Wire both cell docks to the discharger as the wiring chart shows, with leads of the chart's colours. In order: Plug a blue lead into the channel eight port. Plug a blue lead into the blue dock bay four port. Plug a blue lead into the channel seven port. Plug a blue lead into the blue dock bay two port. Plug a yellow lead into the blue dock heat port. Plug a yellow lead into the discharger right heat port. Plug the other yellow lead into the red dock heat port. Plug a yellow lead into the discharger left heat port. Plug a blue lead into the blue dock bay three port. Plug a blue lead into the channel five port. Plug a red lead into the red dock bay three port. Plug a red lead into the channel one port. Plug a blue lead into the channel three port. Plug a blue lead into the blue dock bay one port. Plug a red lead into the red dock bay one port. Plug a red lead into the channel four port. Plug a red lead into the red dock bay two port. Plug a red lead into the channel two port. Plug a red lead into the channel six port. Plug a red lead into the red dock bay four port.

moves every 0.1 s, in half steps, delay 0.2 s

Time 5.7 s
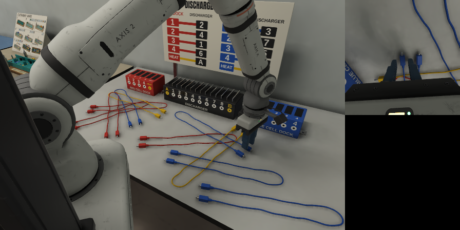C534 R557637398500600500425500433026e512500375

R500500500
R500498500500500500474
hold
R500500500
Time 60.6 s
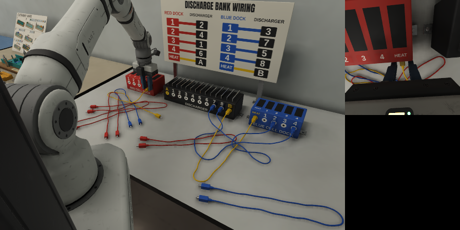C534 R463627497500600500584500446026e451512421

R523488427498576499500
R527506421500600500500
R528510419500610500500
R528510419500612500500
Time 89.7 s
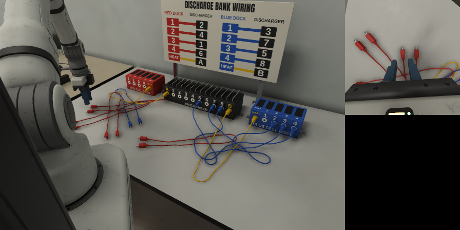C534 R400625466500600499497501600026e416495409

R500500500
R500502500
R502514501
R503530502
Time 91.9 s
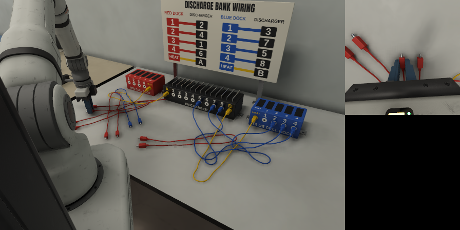C534 R401638467500600499497501600012e415503414

R532424524501552503500
R545436537501580503500
R557458544501598503500
R563480550501606503500
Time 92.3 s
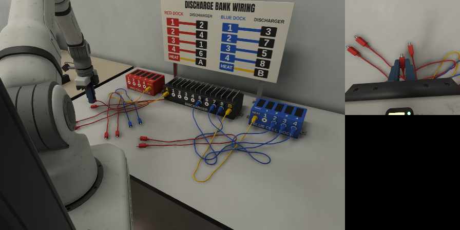C534 R409623473498600501538500593012e421495411

R566494554502606504500
R567500555505606503500
R569502556506608501500
R570502554504608500500
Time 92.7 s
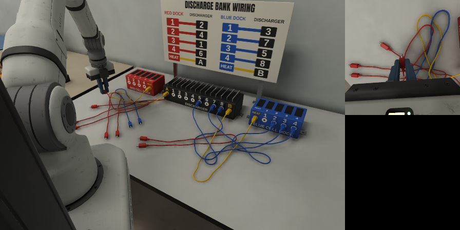C534 R422622484497600505591500542012e429498413

R570502554504608500500
R572500555505606499500
R570502554507600497500
R567516552504570498500
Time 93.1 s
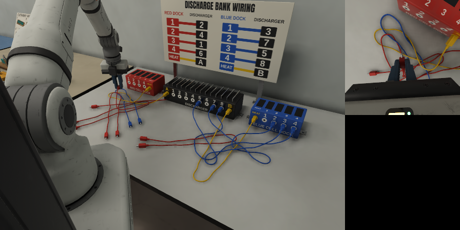C534 R435622494501600508597500478012e435503417

R558530547501538498500
R539538533501514498500
R518534520
R505520508
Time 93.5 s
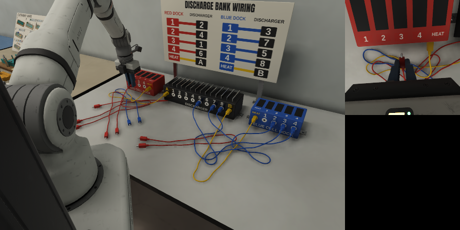C534 R446628503506599508584500446012e440514423

hold
hold
hold
R500500500
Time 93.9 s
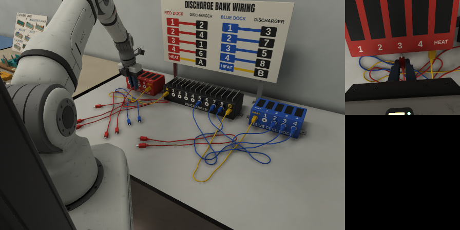C534 R447630504506599509584500446012e440516424

R502500501500502500500
R504500505
R507498511
R509500512
R509500512
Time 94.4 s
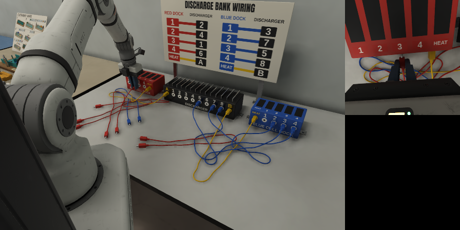C534 R447630505506599509584500445012e441517424

R509498512
R511500516
R512500519502502501500
R512500519
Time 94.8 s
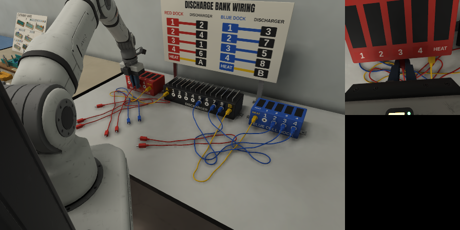C534 R449630507506600507584499445012e442520425

hold
R506500506
R502500501
R499500497
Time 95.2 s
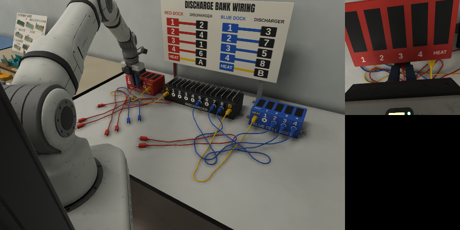C534 R449630508505600508583500445012e442521425

hold
hold
hold
hold
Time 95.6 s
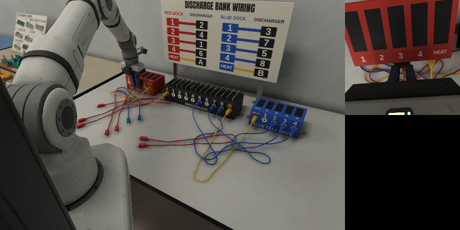C534 R449630508505599509583500445012e442520425

R498498496500500500514
hold
hold
R499498497
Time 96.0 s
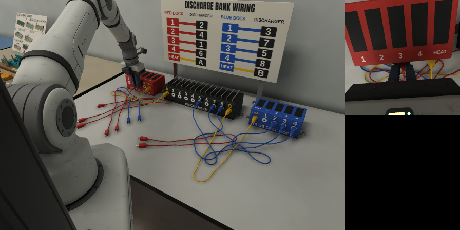C534 R449630508505599509583500445015e442520425

hold
hold
R500496500
R498480496
R492460490500498500500
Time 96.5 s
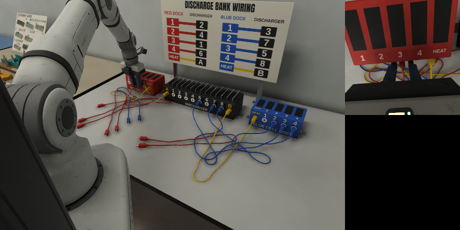C534 R449630507505599509583500445026e442519425

R477450479500486500500
R460454469497468501500
R449474464497438501500
R447494463496410502500
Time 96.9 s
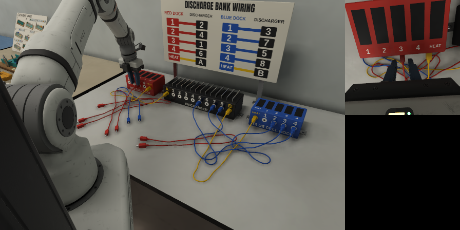C534 R446623505505599509587500450026e440511421

R449506464495394501500
R448506466496392500500
R448506466496392500500
R449508464496392500500
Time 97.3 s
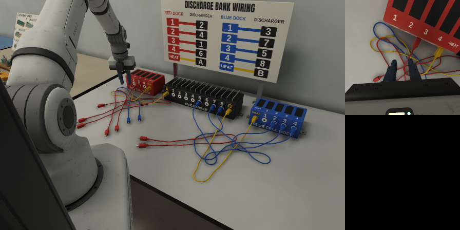C534 R436621497499600507599500510026e436505418

R451508466497390498500
R452508464498390496500
R452506464498392496500
R452506464498392496500
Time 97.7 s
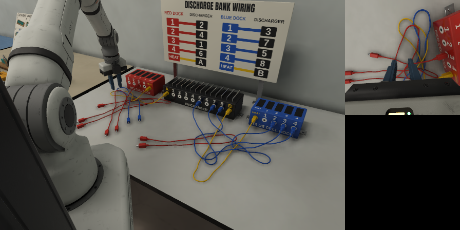C534 R425623490497600503565500576026e431503417

R451508466498392496500
R451508466499398497500
R454506468501424498500
R460504473501454498500
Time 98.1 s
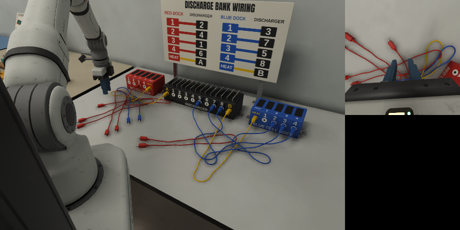C534 R415625483499600500495500600026e425501415

R477502484501480498500
R491502495500494500500
R500500500
hold
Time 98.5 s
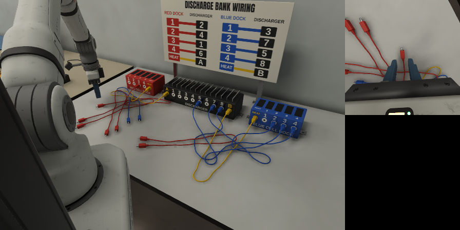C534 R409625479500600500466500594026e421500414

hold
R502516501
R503532502500498500500
R502550501
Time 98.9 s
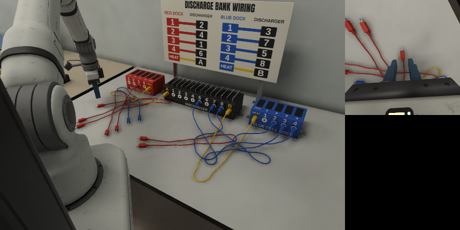C534 R409627479500600500466500594026e421501414

R502554501500498500500
R501550498500498500500
R502536501
R500518500
